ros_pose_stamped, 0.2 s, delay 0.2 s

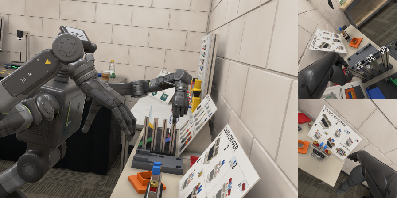R 362 -449 296, 0 0 -100, 100 0 0, 96, tips 15 -12 123, 21 106 124, 4 106 125, -13 107 122, -28 104 102. L 541 140 181, 0 0 -100, 1 100 0, 7, tips 15 -31 124, 16 -60 125, 6 -44 64, -10 -41 57, -22 -41 52. Base. Camera 511 -1090 524, -8 98 -20, 99 10 10
right_pose: {position: {x: 0.3618, y: -0.4489, z: 0.2957}, orientation: {x: -0.707, y: -0.707, z: 0.000, w: 0.001}}
right_gripper: {position: 0.0960}
right_thumb: {thumb_x: 0.0149, thumb_y: -0.0120, thumb_z: 0.1231}
right_index: {index_x: 0.0211, index_y: 0.1056, index_z: 0.1242}
right_middle: {middle_x: 0.0039, middle_y: 0.1063, middle_z: 0.1253}
right_ring: {ring_x: -0.0126, ring_y: 0.1067, ring_z: 0.1216}
right_little: {little_x: -0.0282, little_y: 0.1043, little_z: 0.1022}
left_pose: {position: {x: 0.5407, y: 0.1404, z: 0.1811}, orientation: {x: 0.007, y: 1.000, z: -0.001, w: 0.001}}
left_gripper: {position: 0.0065}
left_thumb: {thumb_x: 0.0150, thumb_y: -0.0306, thumb_z: 0.1240}
left_index: {index_x: 0.0159, index_y: -0.0601, index_z: 0.1253}
left_middle: {middle_x: 0.0065, middle_y: -0.0441, middle_z: 0.0644}
left_ring: {ring_x: -0.0097, ring_y: -0.0410, ring_z: 0.0572}
left_little: {little_x: -0.0218, little_y: -0.0412, little_z: 0.0517}
base: {forward: 0.0000, left: 0.0000, turn_left: 0.000}

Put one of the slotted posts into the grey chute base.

right_pose: {position: {x: 0.3618, y: -0.4492, z: 0.2956}, orientation: {x: -0.707, y: -0.707, z: 0.000, w: 0.002}}
left_pose: {position: {x: 0.5461, y: 0.1180, z: 0.2153}, orientation: {x: 0.007, y: 1.000, z: 0.000, w: 0.001}}
left_gripper: {position: 0.0000}
left_thumb: {thumb_x: 0.0164, thumb_y: -0.0423, thumb_z: 0.1206}
left_index: {index_x: 0.0175, index_y: -0.0495, index_z: 0.1217}
left_middle: {middle_x: 0.0065, middle_y: -0.0451, middle_z: 0.0626}
left_ring: {ring_x: -0.0107, ring_y: -0.0424, ring_z: 0.0560}
left_little: {little_x: -0.0218, little_y: -0.0422, little_z: 0.0505}
